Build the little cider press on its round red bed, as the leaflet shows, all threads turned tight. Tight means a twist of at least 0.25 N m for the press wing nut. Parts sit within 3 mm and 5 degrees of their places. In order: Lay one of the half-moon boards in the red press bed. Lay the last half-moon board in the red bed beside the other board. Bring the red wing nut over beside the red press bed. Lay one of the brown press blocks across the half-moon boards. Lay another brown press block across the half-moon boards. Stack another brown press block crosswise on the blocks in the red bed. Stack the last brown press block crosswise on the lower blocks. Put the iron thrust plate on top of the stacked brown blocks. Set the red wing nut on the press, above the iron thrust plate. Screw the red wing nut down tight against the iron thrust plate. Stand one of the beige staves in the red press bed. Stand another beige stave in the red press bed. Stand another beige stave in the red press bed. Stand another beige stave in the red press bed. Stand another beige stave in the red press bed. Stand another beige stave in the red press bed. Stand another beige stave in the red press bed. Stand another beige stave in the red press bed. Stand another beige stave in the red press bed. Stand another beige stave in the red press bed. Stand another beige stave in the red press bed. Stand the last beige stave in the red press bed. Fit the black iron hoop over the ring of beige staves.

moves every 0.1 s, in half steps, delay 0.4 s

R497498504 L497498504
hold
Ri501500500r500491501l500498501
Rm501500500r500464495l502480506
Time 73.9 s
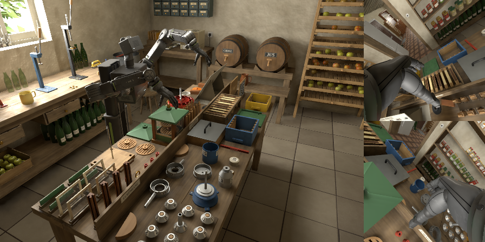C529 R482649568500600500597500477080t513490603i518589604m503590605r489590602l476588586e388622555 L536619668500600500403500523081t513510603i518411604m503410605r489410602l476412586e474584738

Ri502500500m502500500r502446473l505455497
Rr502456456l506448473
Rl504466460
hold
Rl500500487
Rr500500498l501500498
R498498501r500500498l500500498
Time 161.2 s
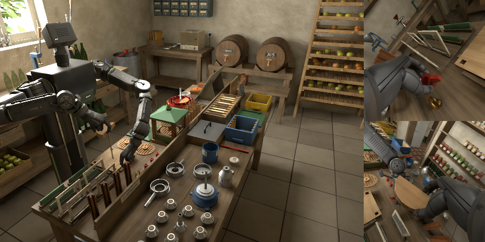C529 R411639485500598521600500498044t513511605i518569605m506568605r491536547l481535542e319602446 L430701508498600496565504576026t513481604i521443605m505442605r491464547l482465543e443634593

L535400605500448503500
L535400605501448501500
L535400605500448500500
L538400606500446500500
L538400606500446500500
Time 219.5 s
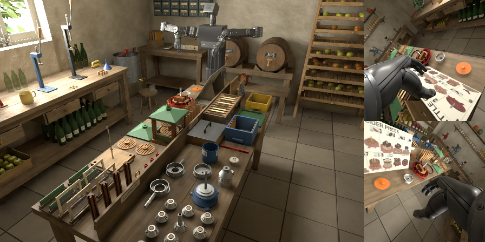C529 R498639864500600500495500400047t513509605i520569605m505569605r492534555l482533550e461595953 L583639820500600500580499560048t513491604i520430606m505431605r492466555l483467550e677595840

B501566500
B501568500
B500569500
B500570500
B500571500
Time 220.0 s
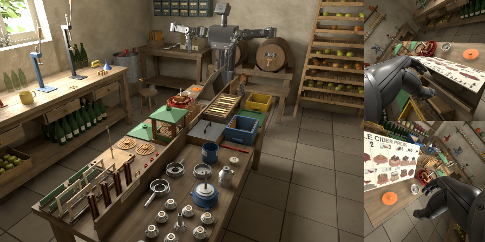C529 R526639850500600500495500400047t513509605i520569605m505569605r492534555l482533550e488595939 L610639806500600500580500560048t513491604i520430606m505431605r492466555l483467550e704595826

B500570500
B500569500
B500569500
B500567500
B500565500
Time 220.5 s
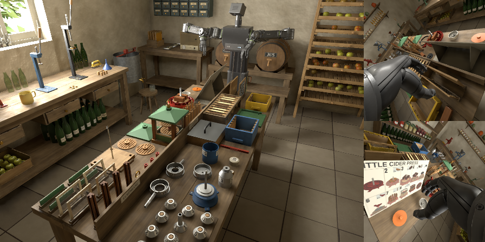C529 R558639833500600500495500400047t513509605i520569605m505569605r492534555l482533550e521595921 L643639788500600500580500560048t513491604i520430606m505431605r492466555l483467550e737595808

B500562500
B500560500
B500556500
B500552500
B500547500
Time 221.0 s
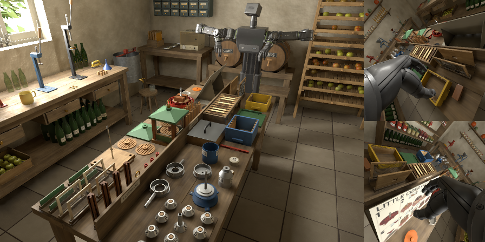C529 R591639816500600500495500400047t513509605i520569605m505569605r492534555l482533550e553595904 L675639771500600500580500560048t513491604i520430606m505431605r492466555l483467550e769595792

B500543500
B500538500
B500533500
B500527500
B500521500
